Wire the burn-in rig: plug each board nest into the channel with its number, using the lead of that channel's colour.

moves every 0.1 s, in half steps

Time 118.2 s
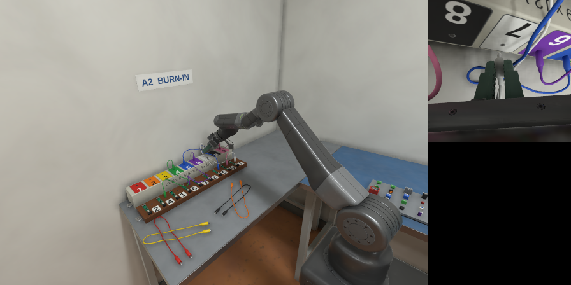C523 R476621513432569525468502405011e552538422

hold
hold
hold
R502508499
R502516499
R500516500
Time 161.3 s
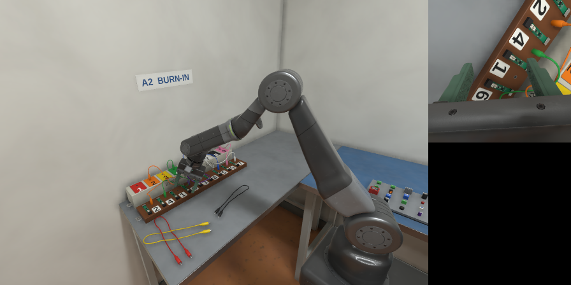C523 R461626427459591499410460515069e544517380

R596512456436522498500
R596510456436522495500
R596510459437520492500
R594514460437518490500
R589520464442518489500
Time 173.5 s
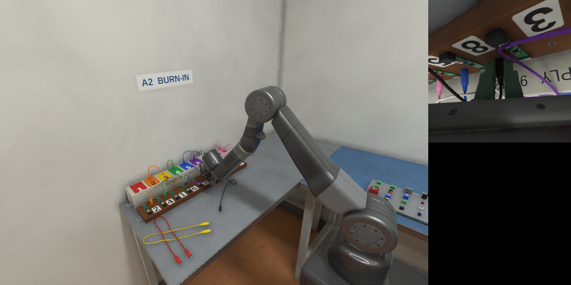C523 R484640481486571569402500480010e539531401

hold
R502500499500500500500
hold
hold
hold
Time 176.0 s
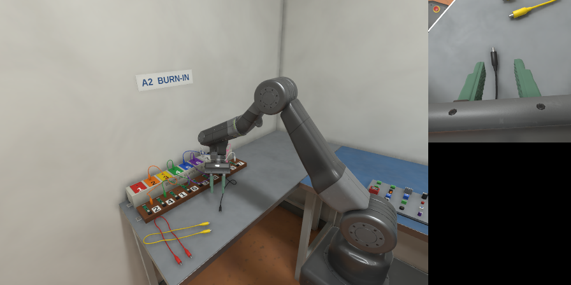C523 R495631422493580441401499510037e545525398

R509526460462506502500
R507532478478504500500
R505518489490502500500
R502504496
hold
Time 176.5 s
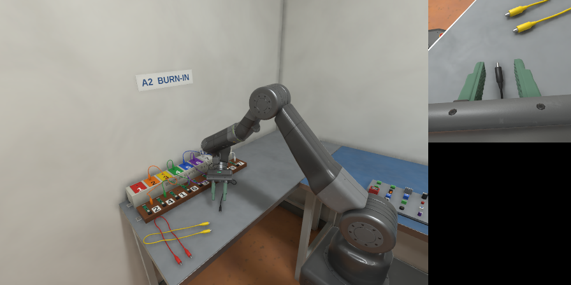C523 R496636418491571430401500513037e543530404

hold
R503516498500496500485
R505532497500492500500
R505538497500490500500
R505538497500492500500
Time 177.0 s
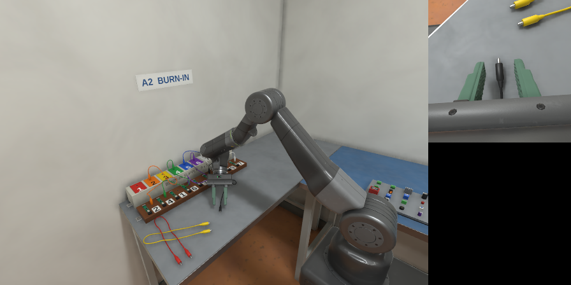C523 R497643417495570429400500507032e540534406

R503532498
R502526499
R502514499
hold
R502502499502500499478
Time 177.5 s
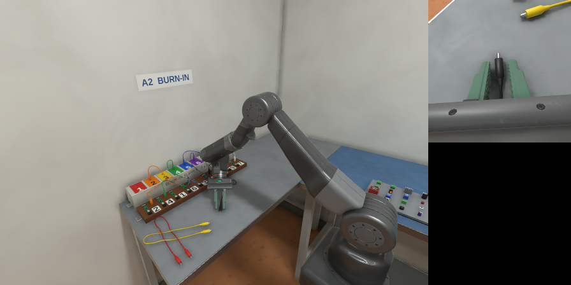C523 R497647417495570429400500507014e537537408

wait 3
R502502499500500500500
hold
hold
R502474499
R501442502503500501500
R500414514508498504500
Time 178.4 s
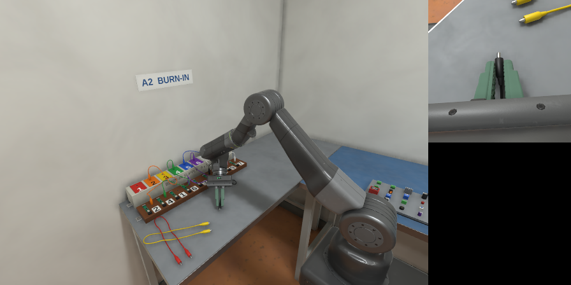C523 R497641417496571430400500506011e540533405

R499406537516496506500
R496424575530494511500
R492454605543492517500
R490476623551492518500
R489484629556490518500
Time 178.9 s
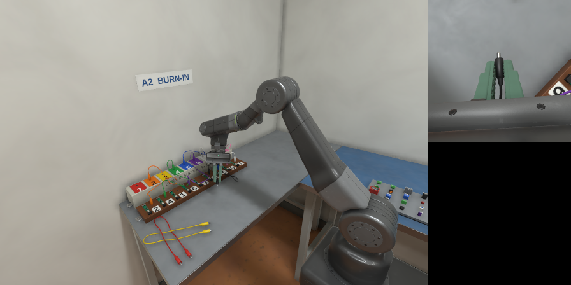C523 R495625436491586450401489500011e548525401

R488488632557488517500
R489488633557488517500
R489486633558488514500
R489484633558486511500
R488482632560486510500
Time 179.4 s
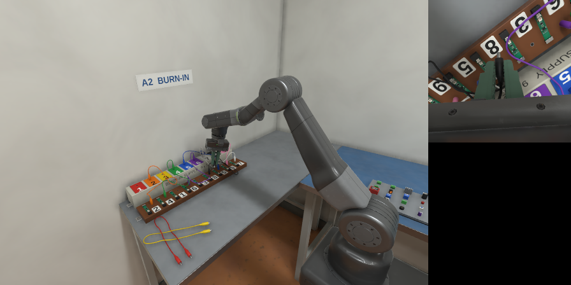C523 R492621476479598503405480478011e550525404

R488482632560488510500
R488480632559488508500
R488480632559488505500
R490486628558490504500
R491498615553492503500
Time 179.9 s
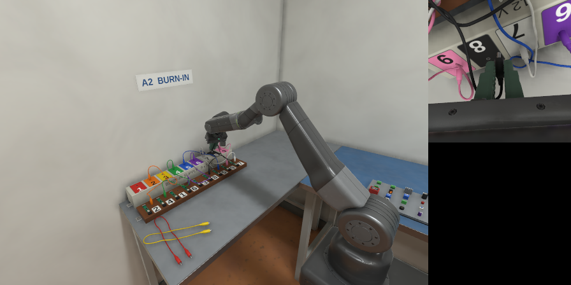C523 R489616512471582549409493459011e549530410

R494520577538494503500
R497536538521496503500
R500526514
R499510503503500501500
hold
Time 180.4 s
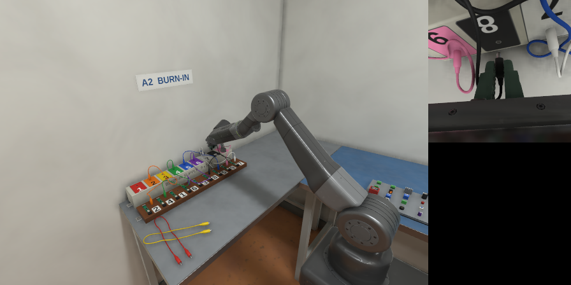C523 R488621524468571563410499456011e546536416

R501500497
hold
hold
R501508497
R502518496
R501518497
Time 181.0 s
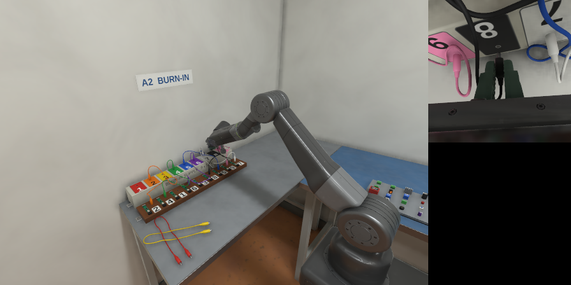C523 R488623523469571563410499456011e546537416

R502514499
R502512499
R502512499
R502516499
R502524499
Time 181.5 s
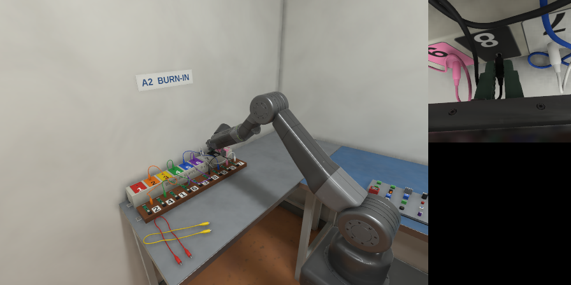C523 R487625523468570564410499456011e545539417

R502526496
R502532496
hold
hold
R502514496
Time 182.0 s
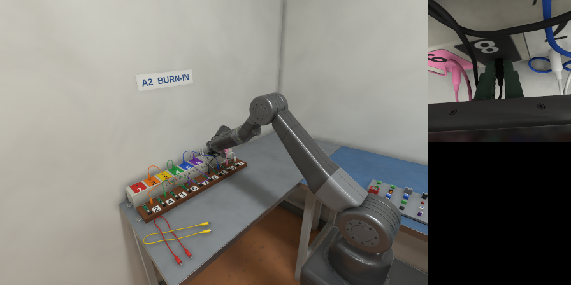C523 R487627524468569564410499456011e545539418

R502506496
R502500496
R502498496
R502496496
hold
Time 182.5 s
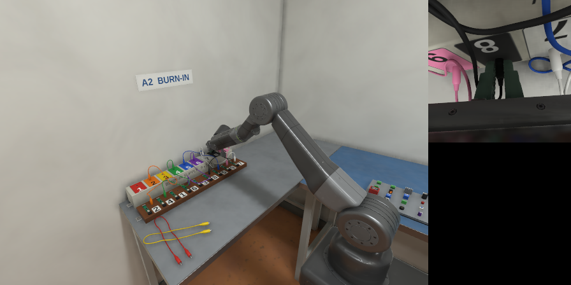C523 R487627524468571563410499456011e545539418

hold
R502498496500500500510
R502500496500500500517
hold
hold
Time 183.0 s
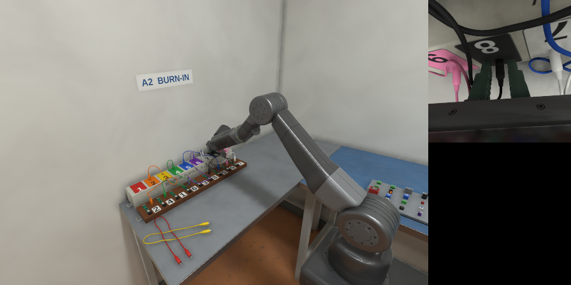C523 R488628523468571563410499456028e545539418

hold
R502494496
R509474482
R517454462499500498509
R519446432499496488500
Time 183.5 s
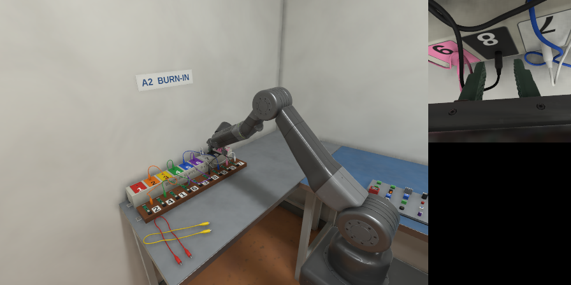C523 R490621518469572563411501455036e547534414

R517456404498490475500
R505480387495486460500
R495506380491480451500
R489518377487478446500
R490518376486476444500
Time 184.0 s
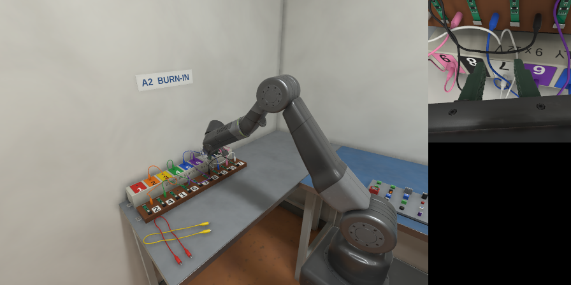C523 R490619486492584553426531440037e547523397

R490518376484474445500
R490518376481474448500
R489518374478474447500
R489518374477474448500
R489516374473474450500
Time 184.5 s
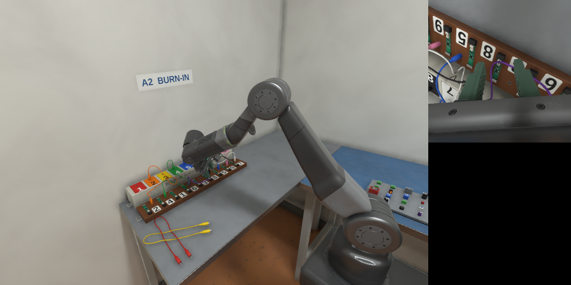C523 R487624456520589541460546421037e537524384

R491514373472474451500
R491514373467474452500
R489514374466474453500
R490514376465476456500
R490514376463478457500
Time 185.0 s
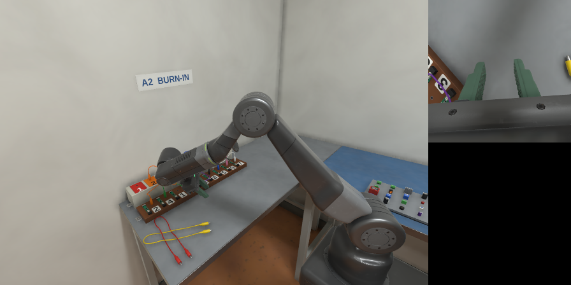C523 R484627422550583525499529404037e525531373

R491518380462478458500
R490524390464480464500
R493534422473488475500
R497540456485494486500
R500528483493498493500
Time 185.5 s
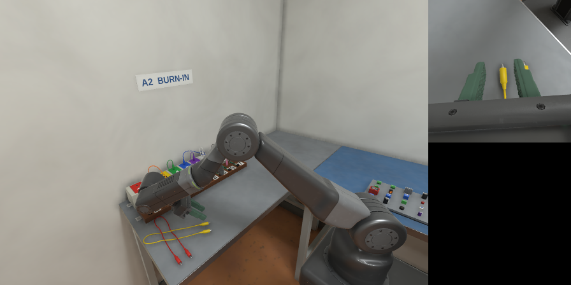C523 R481636398570571513518501402037e513542365

hold
hold
hold
R502514499499500503485
R503530498
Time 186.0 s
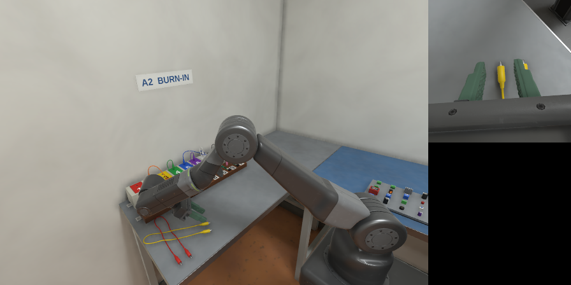C523 R482638398569571512518500402037e512544365

R504538499
R503538501
R503534501
R502524499
R502512499
